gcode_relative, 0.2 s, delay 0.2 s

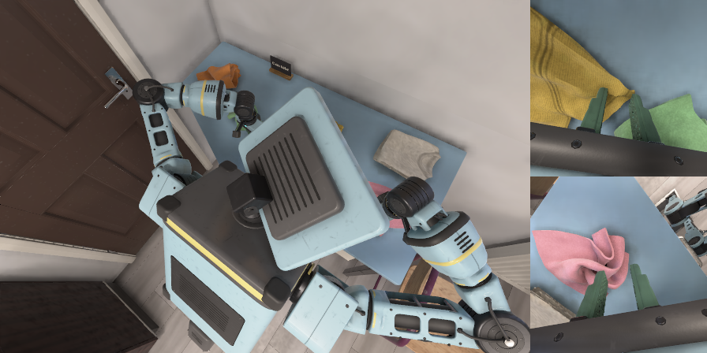R 364 -275 972, 1 0 -100, -87 50 -1, 31. L 441 289 838, 0 0 -100, 13 99 0, 30. Base. Camera 66 -163 1746, 25 30 -92, 59 -80 -10

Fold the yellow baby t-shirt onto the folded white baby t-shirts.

T2 G91 G1 X0.0 Y0.0 Z-2.1
